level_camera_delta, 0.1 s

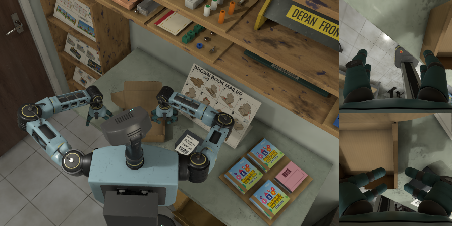R 28 1435 963, 0 100 0, 100 0 1, 32, tips 19 -24 109, 19 24 109, -19 24 109, -19 -24 109. L -302 1421 944, 1 100 0, 100 -1 1, 112, tips 19 66 131, 19 -67 132, -19 -66 131, -19 66 131. Base. Camera 1541, 3 82 58, 100 -4 0

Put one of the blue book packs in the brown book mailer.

R500500500500500500501t500500501i500500500m500500500r500500500 L500500500i500500500m500500500r500500500 B500500500
